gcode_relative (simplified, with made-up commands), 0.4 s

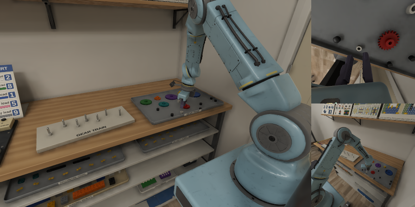R 548 -92 58, 8 6 -99, 58 -82 0, 24. Camera -67 413 455, 78 -42 -45, -47 -88 1

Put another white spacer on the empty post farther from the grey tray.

G91 G1 X-0.3 Y-1.8 Z-8.7
